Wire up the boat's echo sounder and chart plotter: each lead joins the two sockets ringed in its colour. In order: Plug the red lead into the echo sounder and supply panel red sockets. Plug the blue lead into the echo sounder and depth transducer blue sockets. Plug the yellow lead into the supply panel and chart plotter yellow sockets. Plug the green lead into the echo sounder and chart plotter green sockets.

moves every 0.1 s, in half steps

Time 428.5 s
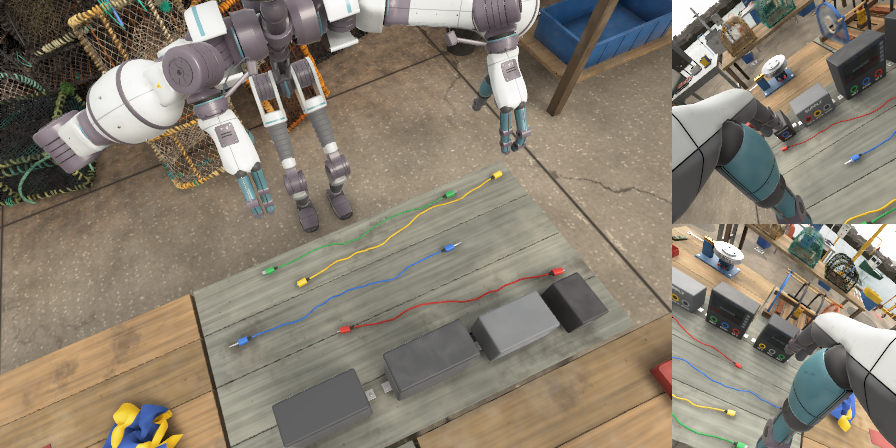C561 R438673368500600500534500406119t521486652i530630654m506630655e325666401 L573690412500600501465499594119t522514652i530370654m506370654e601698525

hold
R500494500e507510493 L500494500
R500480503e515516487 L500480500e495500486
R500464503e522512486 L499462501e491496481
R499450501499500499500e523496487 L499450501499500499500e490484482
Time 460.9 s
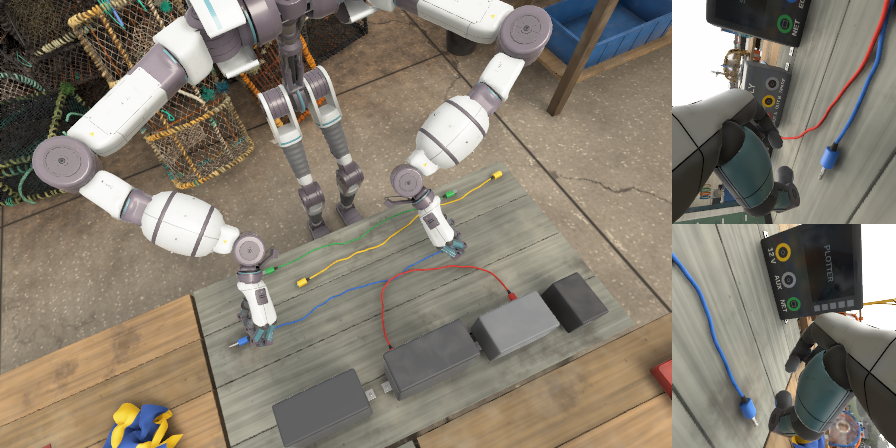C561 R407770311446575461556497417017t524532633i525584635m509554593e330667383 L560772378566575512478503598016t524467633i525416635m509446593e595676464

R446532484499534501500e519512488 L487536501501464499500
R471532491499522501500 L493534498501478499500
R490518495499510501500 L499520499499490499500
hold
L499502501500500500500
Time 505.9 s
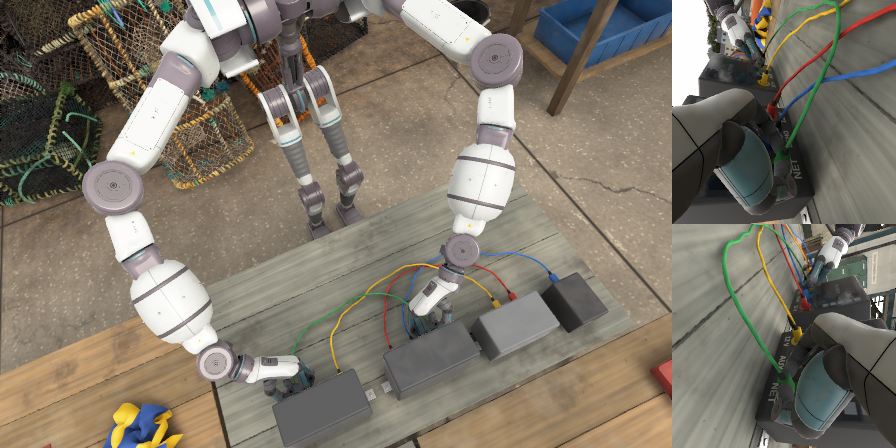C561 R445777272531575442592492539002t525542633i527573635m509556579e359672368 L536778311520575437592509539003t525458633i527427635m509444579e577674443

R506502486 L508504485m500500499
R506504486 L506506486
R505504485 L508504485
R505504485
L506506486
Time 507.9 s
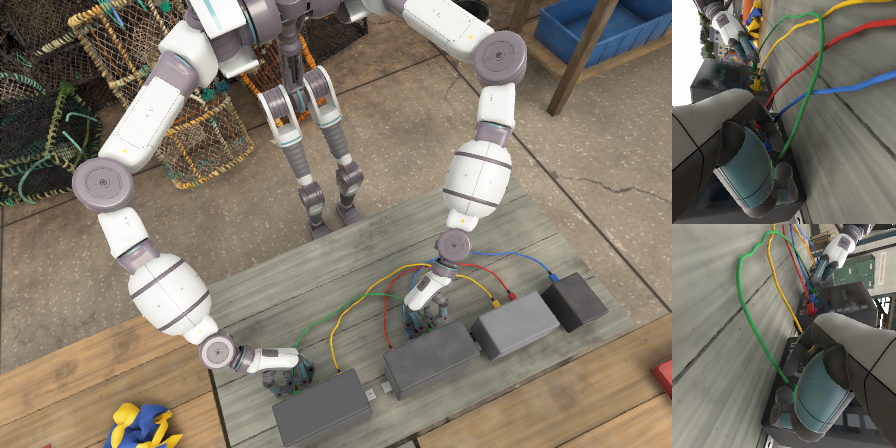C561 R443778277529574439592496539009t525537633i527578636m509555581e353670370 L534780316524574437592504539008t524462633i527422635m509445581e579674444

Rm500500507 L498504507501500499500m500500507
Rm500500507 Lm500500507
Rm500499506 Lm500500507
R500500500m500499506 Lm500501506
hold
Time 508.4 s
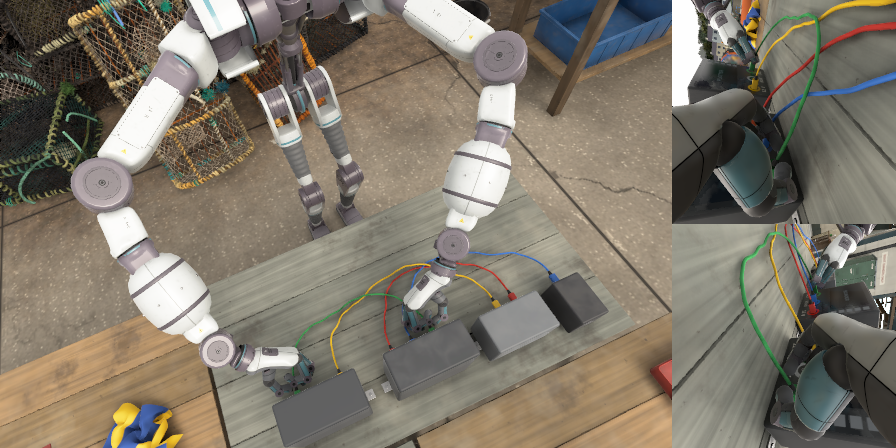C561 R443779278529574440592496539007t525538633i527578636m509555592e353670370 L534781316524574438592503539008t524462633i526422635m509446592e579673444

Rt499500500
R499498501 L500498500
hold
hold
hold
Rt500501501i500498500 L500498500t500499500i500502500
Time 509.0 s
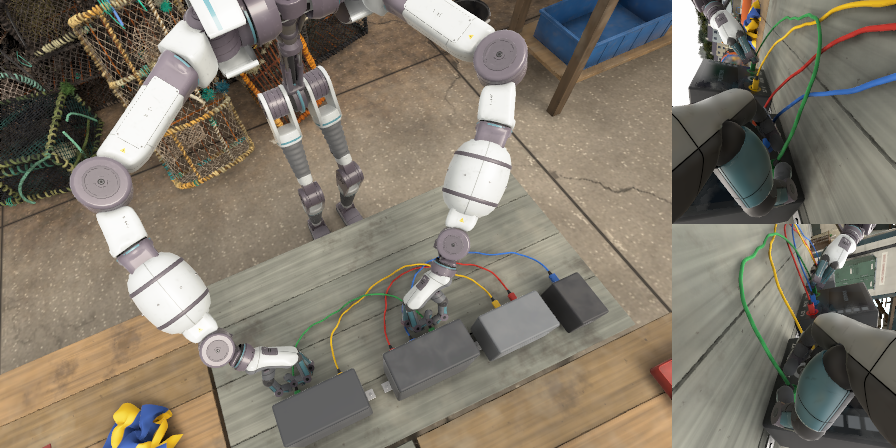C561 R443779278529574440592496539007t524539633i527578636m509555593e352670370 L534780316524574438592503539008t524462633i526422635m509446593e579673444

Rt500504500i500495500 L497496500t500495500i500505500
R500500497t500505500i500495500
Ri500495500 L499498499i500505500
Rt500503500i501495500 L501500499t500498500i500505500
Rt500503500i501495500 Lt500498500i501505500
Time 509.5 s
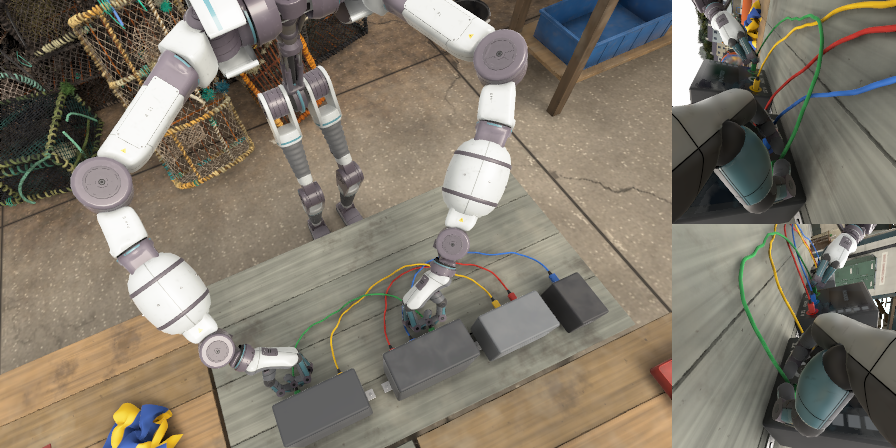C561 R443779278529574440592496539000t524543633i527572636m509555593e353670370 L534780316524574438592503539000t524457633i527428635m509446593e579672444

Rt500503500i501495500 Lt500497500i501505500
R501500499t500504500i500495500 L501500499t500496500i501505500
R502500493t500499500i500495499 L503500494t500496500i500505500
R502502487i501494498 L508500490t500501500i500505499
R504502483t500506497i501494497 L511500485t501495497i501505497
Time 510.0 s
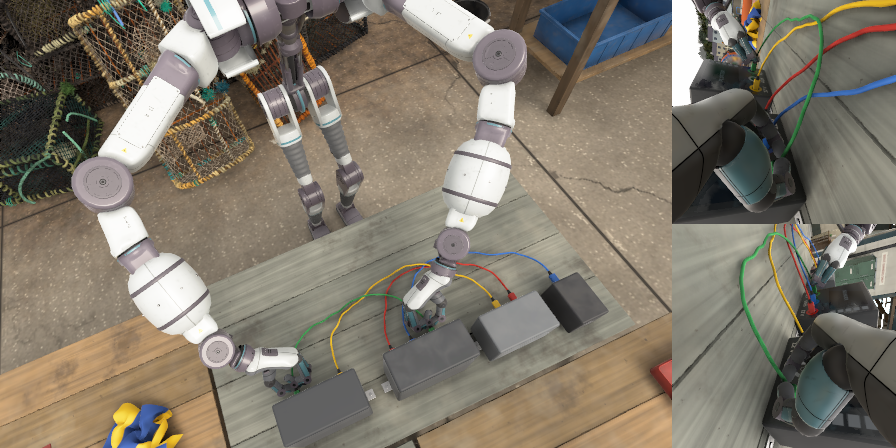C561 R443779277529574440592496539000t525544633i528566636m509555593e353670370 L534780316524574438592503539000t524456634i527433636m509446593e579672444

R505502479t502517492i503487491m500500497e520500490 L512502481t502484492i503514491m500500497
R507504475t503526486i505479485m500499496 L513504475t503475486i505521485m500501496
R511504471t503527485i505478484 L514504471t503473485i505523484
R514504468m500500496 L516504467m500500496
R515504465m500500496 L517504465m500500496
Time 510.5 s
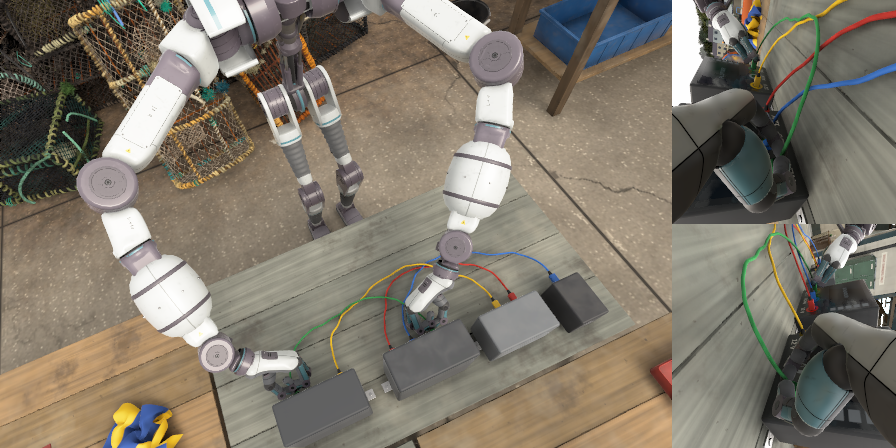C561 R444779275529574439592496540000t525546631i528565633m509554588e356671368 L535780314523574437592504539000t526454631i528435633m509447588e577673442

R510508469m500500496 L517506471t503475487m500500496
R507504472t503525487m500500496 L518504475i505522486m500500496
R505504482 L512502484m500500496
R500502492i505478487m500500496 L509500492m500500496
R499502496 L506500497
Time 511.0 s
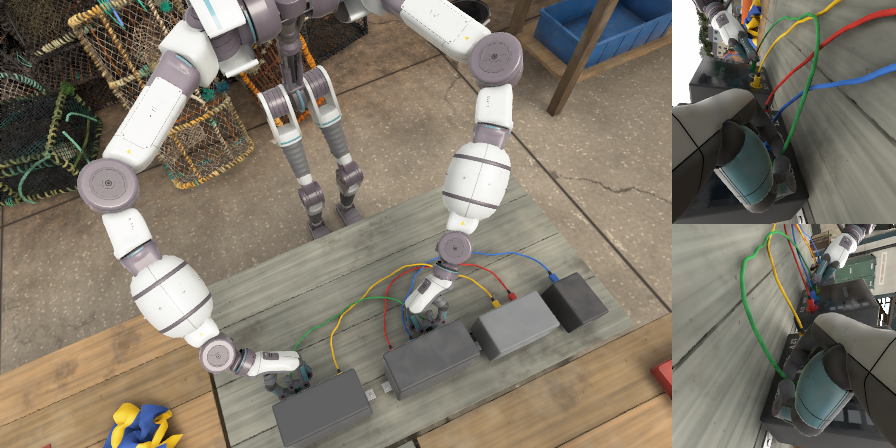C561 R444779275529574439592496539000t526546631i528565633m509554582e356671369 L535780314524574437592503539000t526454631i528434633m509446582e577673443

R499502499m500501497 L504500502m500499498
R499502499m500501498
Ri505478485m500501498 L506502497500500500500t503475486i505523485m500498498
R502502496m500501499
hold
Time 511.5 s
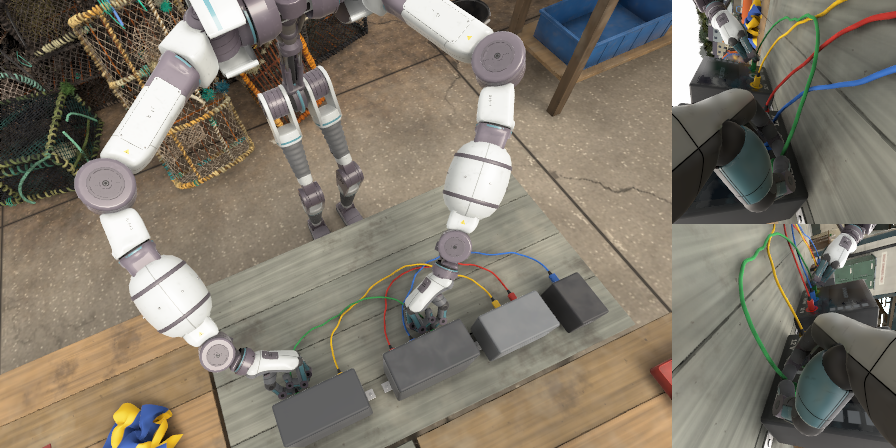C561 R444779275529574439592496539000t525547632i528565634m509556579e355670369 L535780314524574437592503539000t525453632i528434634m509444578e578673443

Ri505478485 L504500496t503476486i505523485
Rt502514493i503488492m500499503 Lt502486493i503512492m500501503
R502500496t499493501i498510501m500498509 L503498497t499507502i498490501m500502509
R500498497t499478504i497526504m500499509 Lt499522504i497474503m500501509
R501490499t499475504i496529504 L503492497t499525504i496471503m500500508
R497464508i497522502m500500507 L497464508i497479502m500500507
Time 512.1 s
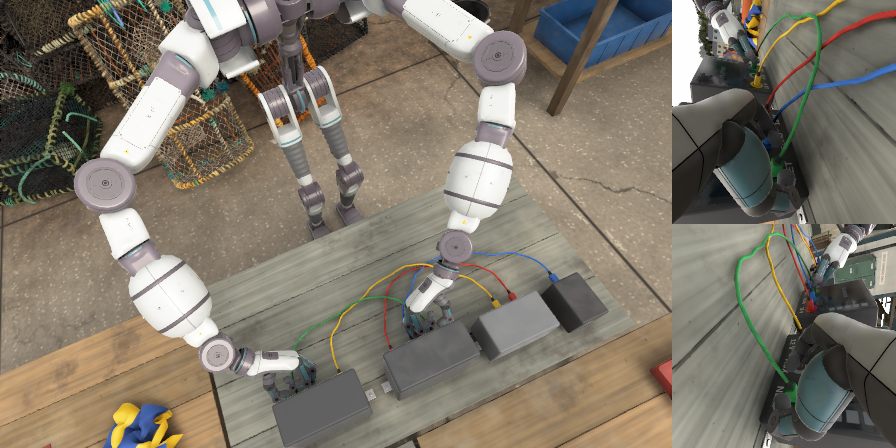C561 R444778275529574440592497539027t524526636i524591638m509555588e355670369 L536779314524574437592503539027t524474636i524408637m509446589e578672443

R489430521i499508500 L490428522i499493500
R478398541t500499500i500501500 L482398546t500502500
R471390566e411436548 L472392568i500501500
R465400580i500499500e399454561 L466402582t500499500
R463414579e403470566 L466416582
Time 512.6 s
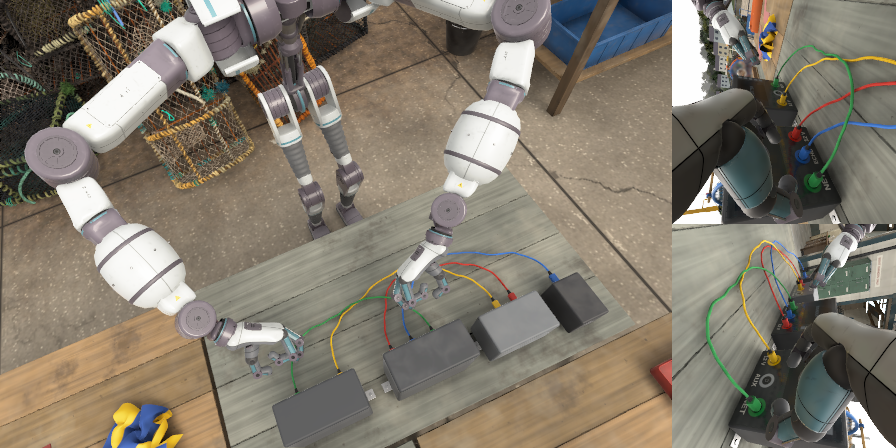C561 R438754290529574439592497539031t524523636i524595638m509554593e337656378 L530754328524574437592503539032t524478636i524405637m509446593e586651451

R471440566e424486556 L471444569
R481460547e445492544 L479460548
R490482525e472498523 L490482525
R497490506e490498509
Re500502500
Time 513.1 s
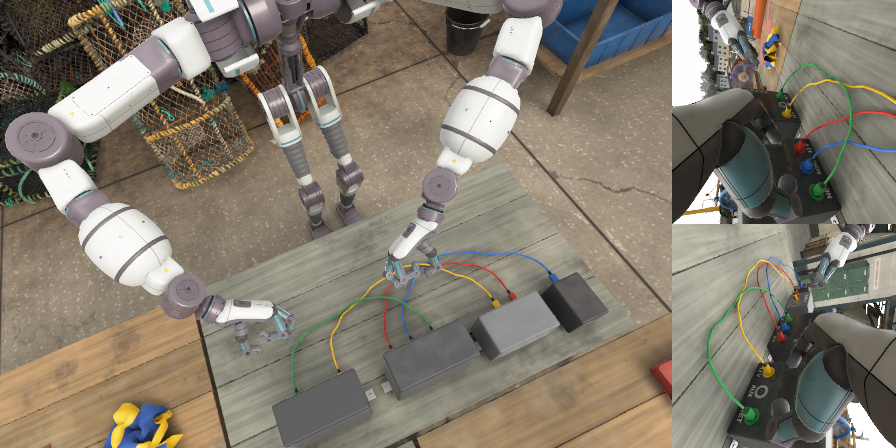C561 R434747298529574440592497539031t524523636i524594638m509554593e325654387 L526748338524574437592503539031t524477636i524405637m509446593e591642457

hold
hold
L499502501
L499500501
R499500501 L499502501
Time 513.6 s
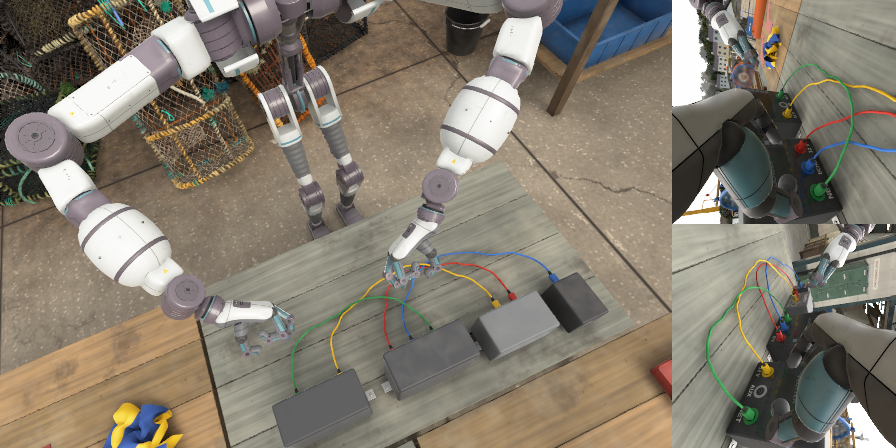C561 R434746298529574440592496539031t524523636i524594638m509554593e325653387 L526747337524574437592503539031t524477636i524405637m509446593e590642457

hold
hold
hold
R500500500
hold
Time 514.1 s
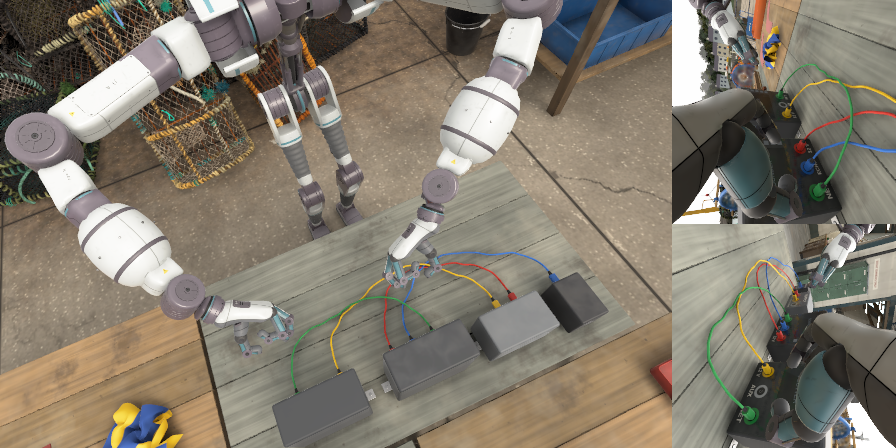C561 R434747298529574440592496539031t524523636i524594638m509554593e325654387 L526748337524574437592503539031t524477636i524405637m509446593e590642457

hold
hold
hold
hold
hold
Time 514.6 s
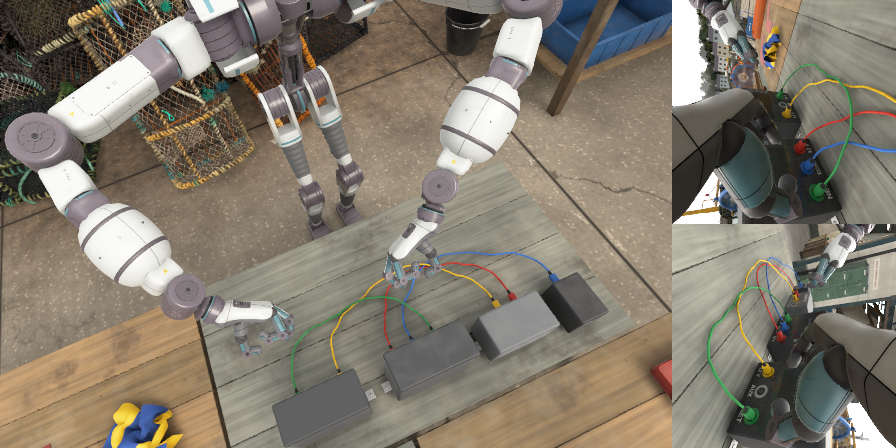C561 R434747298529574440592496539031t524523636i524594638m509554593e325654387 L526748337524574437592503539031t524477636i524405637m509446593e590642457

done
